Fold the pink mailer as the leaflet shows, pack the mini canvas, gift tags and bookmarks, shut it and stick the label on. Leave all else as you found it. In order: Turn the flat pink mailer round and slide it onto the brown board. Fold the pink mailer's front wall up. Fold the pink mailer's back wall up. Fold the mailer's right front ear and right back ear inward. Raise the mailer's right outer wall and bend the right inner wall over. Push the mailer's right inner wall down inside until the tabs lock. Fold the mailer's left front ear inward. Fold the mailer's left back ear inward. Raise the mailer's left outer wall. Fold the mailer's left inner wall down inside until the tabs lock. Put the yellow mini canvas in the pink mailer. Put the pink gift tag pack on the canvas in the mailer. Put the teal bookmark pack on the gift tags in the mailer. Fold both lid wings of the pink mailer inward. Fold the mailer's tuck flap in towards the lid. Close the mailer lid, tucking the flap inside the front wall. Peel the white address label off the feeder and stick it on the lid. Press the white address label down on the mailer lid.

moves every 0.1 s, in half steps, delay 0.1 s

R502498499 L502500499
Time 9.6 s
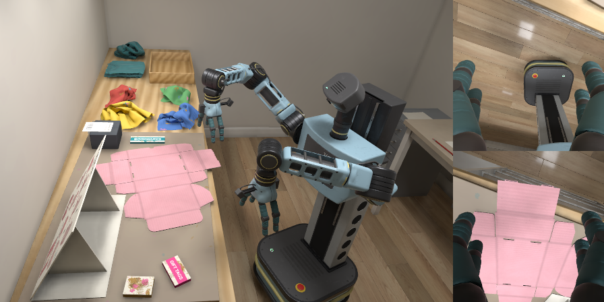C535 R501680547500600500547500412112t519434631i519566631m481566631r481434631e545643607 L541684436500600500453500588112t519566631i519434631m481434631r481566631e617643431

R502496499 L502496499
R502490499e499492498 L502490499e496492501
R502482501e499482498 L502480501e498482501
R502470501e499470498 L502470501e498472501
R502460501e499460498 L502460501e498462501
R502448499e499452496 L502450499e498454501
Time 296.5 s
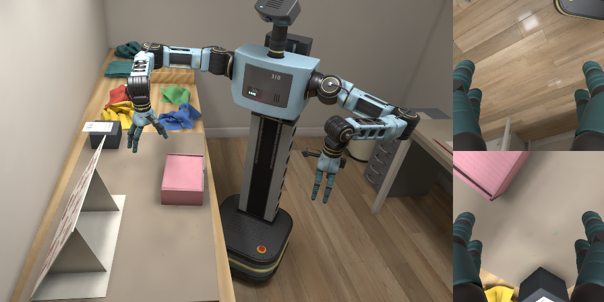C535 R438678521508600503424508436112t519434631i519566631m481566631r481434631e437625596 L597681472500600500532500595112t519567631i519434631m481434631r481566631e665636508

R370492553504528499500
R374494560503530497500
R382496572503532497500
R389498583503532497500
R399500596504534499500
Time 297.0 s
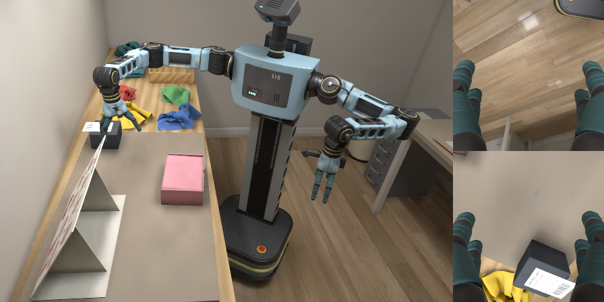C535 R412677532512599503412512454112t519434631i519566631m481566631r481434631e437626601 L597681472500600500532500595112t519567631i519434631m481434631r481566631e665636508

R408502606504534499500
R417504614504534499500
R425506620505534496500
R430506623505534496500
R436506617503532497500
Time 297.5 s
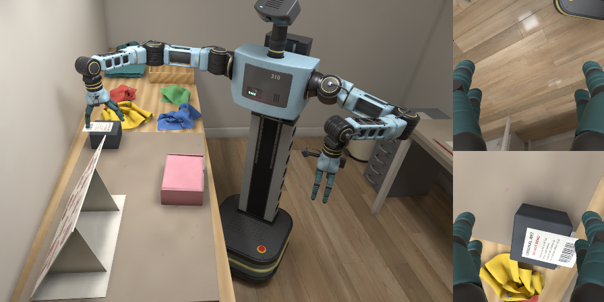C535 R395678552515599502404515474112t519434631i519566631m481566631r481434631e437627609 L597681472500600500532500595112t519567631i519434631m481434631r481566631e665636508

R456504584504524499500
R476502547
hold
hold
hold
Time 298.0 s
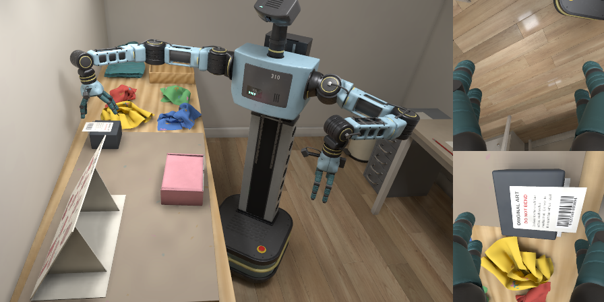C535 R385679568517599502402517490112t519434631i519566631m481566631r481434631e437628613 L597681472500600500532500595112t519567631i519434631m481434631r481566631e664636507

hold
hold
hold
R504498499
hold
R504498499
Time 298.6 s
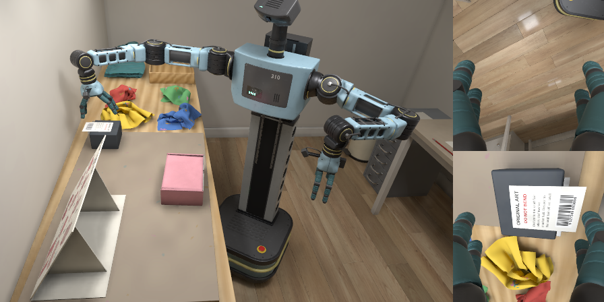C535 R386679567517599502402517490112t519434631i519566631m481566631r481434631e437628613 L597681472500600500532500595112t519567631i519434631m481434631r481566631e665636507

hold
hold
R482524497499500498500e495496470 Le499504498
R465550494
R465570494
R476576497
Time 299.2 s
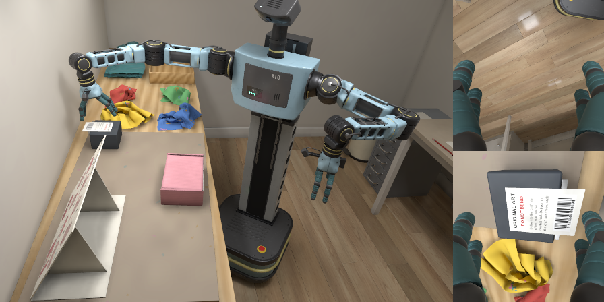C535 R383682567518598502402518490112t519434631i519566631m481566631r481434631e437627609 L597681472500600500532500595112t519567631i519434631m481434631r481566631e664636507

R492568500
R503554503t500502500i500499500m500499500r500501500
R513532502t500504501i500494502m500494502r500506502
R520514503t500504500i500495500m500496500r500505500
Rt500502500i500496501m500496501r500504501
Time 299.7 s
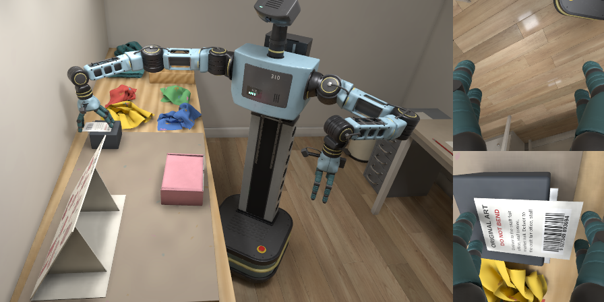C535 R381695566518598502402518490112t519436631i519565631m481565632r481435631e437631604 L597681472500600500532500595112t519567631i519434631m481434631r481566631e665636507

Rt500505502i500491503m500491503r500508503
R504496501t500508503i500483505m500483505r500513504
R502494501499500502500t500506502i500486504m500486504r500510503
R502494501t500507502i500482505m500481505r500514503
R502496501t500506501i500482504m500482504
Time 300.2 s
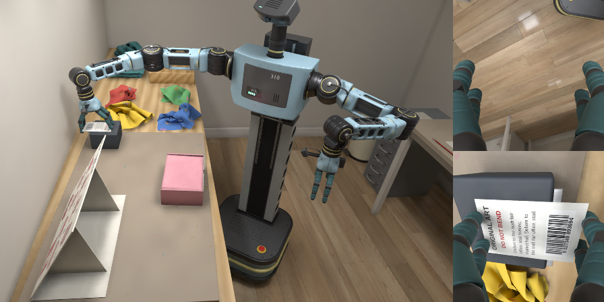C535 R381696566517599502402517490103t519443634i519562632m481562632r481444634e437631606 L597681472500600500532499595112t519567631i519434631m481434631r481566631e665636508

R502496499
R502498499501500502500
R502498499r500509501
R502498499499500504500
R502498499
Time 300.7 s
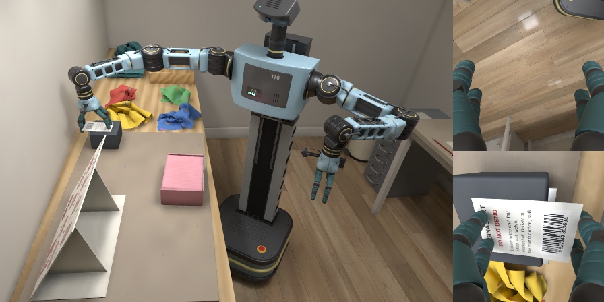C535 R380695566516599502402516490092t519448634i519556634m481556634r481449635e437631605 L597681472500600500532499595112t519567631i519434631m481434631r481566631e665636508

R500498500
R500498500
R498498501501498502500
Rt500503500i500490501m500489501r500508500
R498496501499500504500
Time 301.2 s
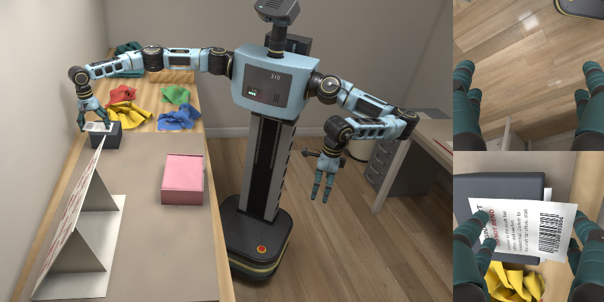C535 R379695566515599501402515490087t519448635i519551635m481551635r481451635e437631605 L597681472500600500532500595112t519567631i519434631m481434631r481566631e665636507

R498496501i500491500
R498496501t500502499i500492499m500492499r500506499
R498498501t500502499i500493499m500493499r500506499
R496498501499500504500t500503499i500494499m500493499r500506499
R496496501t500505499i500493499m500493499r500506499
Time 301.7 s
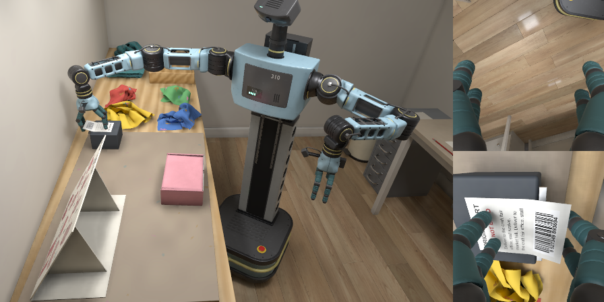C535 R379694566513599501401513490075t519452634i519543634m481543635r481457635e437631604 L597681472500600500532500595112t519567631i519434631m481434631r481566631e665636507

R497496503499500504500t500505499i500493499m500493499r500507499
R499498502t500506499i500493498m500493498r500508498
Rt500508498i500491497m500491497r500510497
Rt500512497i500487496m500487496r500514496
R502498501t500515497i500485496m500485496r500516496
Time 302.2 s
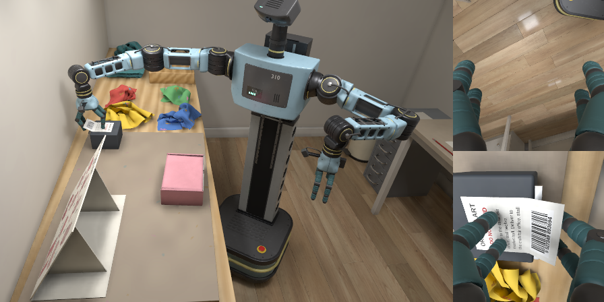C535 R378694566511599501401511489054t519462632i519532632m481532632r481468632e437631605 L597681472500600500532500595112t519567631i519434631m481434631r481566631e664636507

Rt500502500i500504500m500504500r500496500
R502496501501500502500t500497501i500509501m500509501r500491501
R500496500t500497501i500508501m500508501r500492501
R498496501499500504500
R496496501499500504500t500502500i500496500m500496500r500504500
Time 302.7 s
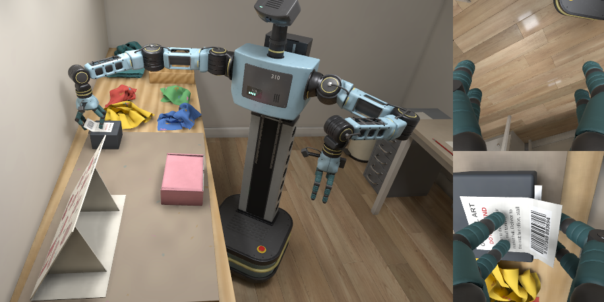C535 R377694566510599501401510490049t519467631i519532631m481532631r481468631e437631605 L597681472500600500532500595112t519567631i519434631m481434631r481566631e664636507

R496496501499500504500t500506499i500490499m500490499r500510499
R496496501499500504500t500505500i500495500m500495500r500505500
R498496501499500504500t500501500i500499500m500499500r500501500
R498496501500500506500t500504499i500495499m500494499r500505499
R496496501t500504500i500498500m500498500r500502500
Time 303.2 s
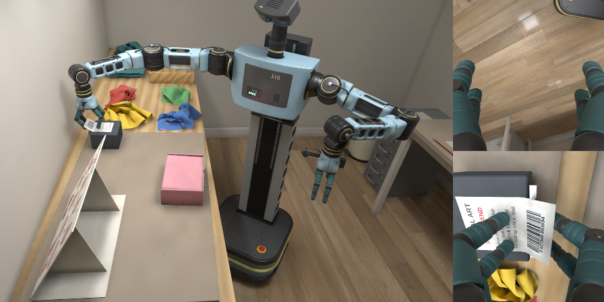C535 R376693566507600501401507489038t519472631i519526631m481526631r481474631e437630607 L597681472500600500532499595112t519567631i519434631m481434631r481566631e664636507

R496496501499500504500i500496500m500496500r500504500
R496496501499500504500t500504501i500497501m500497501r500503501
R496496501499500504500t500504501i500497501m500496501r500504501
R496496501499500504500t500505500i500496500m500496500r500504500
Rt500505500i500495500m500495500r500505500
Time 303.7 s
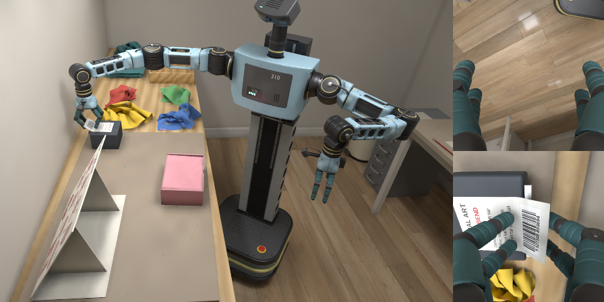C535 R375693566504600500401504489028t519478631i519522631m481521631r481479631e437630607 L597681472500600500532499595112t519567631i519434631m481434631r481566631e664636507

R498496501499500504500t500505500i500495500m500496500r500504500
R498496501t500504499i500495499m500494499r500505499
R496496501t500505500i500496500m500496500r500504500
R496496501501500502500t500505500i500495500m500495500r500505500
R498496499m500496500
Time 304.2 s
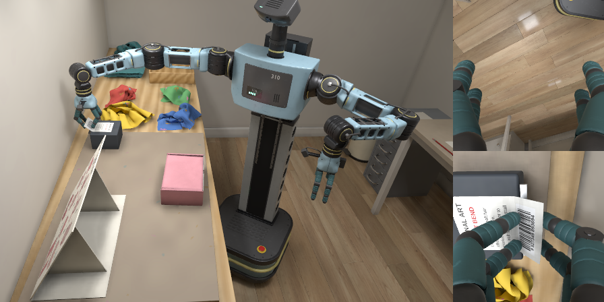C535 R374692566502600500401502490014t519485631i519515631m481514631r481485631e437630607 L597681472500600500532500595112t519567631i519434631m481434631r481566631e664636507

R498496499501500504500t500505500i500496500m500495500r500504500
R496496501t500500499i500495500m500495500r500499500
R496496501499500502500t500500499m500501500r500499500
Rt500503499i500499500m500499499r500502499
Rt500508498i500496498m500493497r500510497
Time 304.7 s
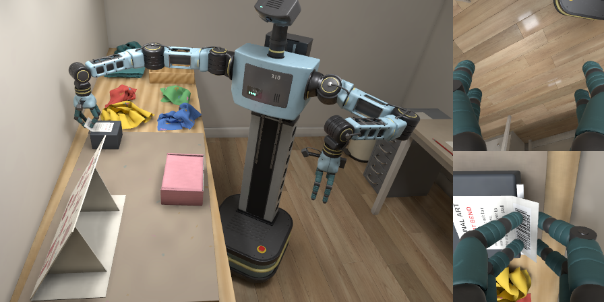C535 R373692566500600500401500489008t519486631i519510631m481510631r481486631e437630607 L598681472500600500532500595112t519567631i519434631m481434631r481566631e664636507

Rt500511496i500490495m500486494r500516493
Rt500511496i500489495r500515494
R499500502501500502500i500490495
Rt500508497i500491496r500513495
Rt500508497i500489495m500490496r500514494
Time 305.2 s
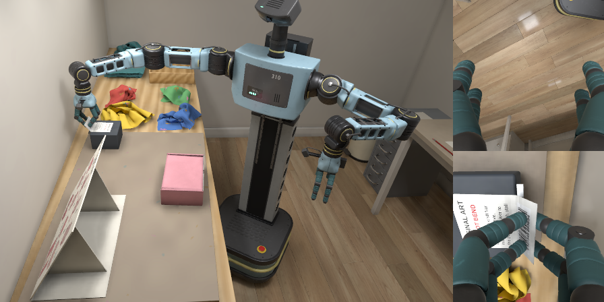C535 R373691566500600500401500489000t519491630i519507629m481506629r481490630e437630607 L598681472500600500532500595112t519567631i519434631m481434631r481566631e664636507

R501500502
R502488501
R507472502
R518456503
R528448504
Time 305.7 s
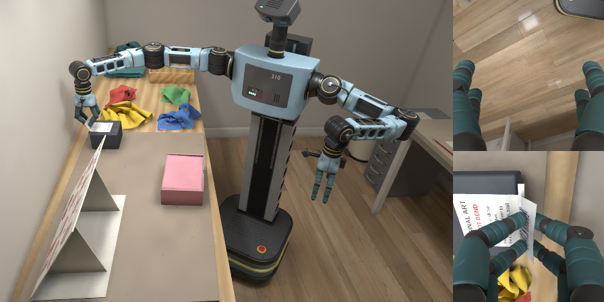C535 R374690566500600500401500489000t519492630i519506629m481505629r481491630e437629608 L597681472500600501532499595112t519567631i519434631m481434631r481566631e664636507

R537444506
R543444506
R543446506
R543446504
R539446505
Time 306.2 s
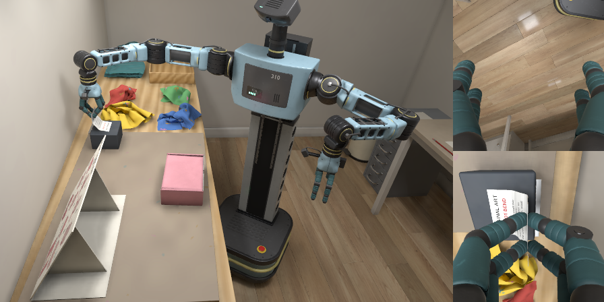C535 R381678566499600500401499489000t519493630i519505629m481505629r481493629e439627618 L597681472500600500532499595112t519567631i519434631m481434631r481566631e664636507

R537442504
R532430501
R529422492499496498500
R535436469499474498500
R544460443500450500500
